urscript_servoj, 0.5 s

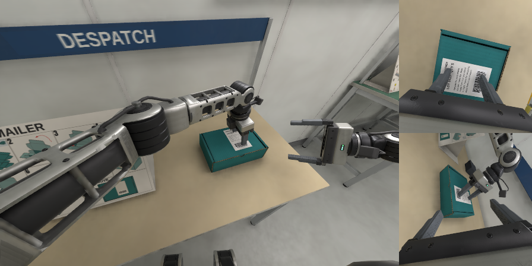R joints 92 97 -118 105 -13 47 4, 385 -328 983, 46 81 -35, 46 12 88, 110. L joints 78 -23 -87 37 79 -73 -17, 489 -193 906, 8 -22 -97, -97 -25 -3, 66. Torso joints 437. Base. Head -3 46. Camera 119 -4 1311, 70 -4 -72, -6 -100 0
servoj([1.6019, 1.6979, -2.0552, 1.8306, -0.2234, 0.8209, 0.0725]) # right
rq_move(0) # right
servoj([1.3565, -0.3950, -1.5109, 0.6411, 1.3805, -1.2695, -0.2949]) # left
rq_move(103) # left
set_torso([0.437])
set_base([0.000, 0.000, 0.0000])
set_head([-0.0593, 0.7990])

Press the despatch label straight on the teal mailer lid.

servoj([1.6019, 1.7004, -2.0531, 1.8348, -0.2262, 0.8193, 0.0751]) # right
servoj([1.3981, -0.3308, -1.4802, 0.7726, 1.3878, -1.3304, -0.2325]) # left
set_base([0.000, 0.000, 0.0001])
set_head([-0.0579, 0.7989])
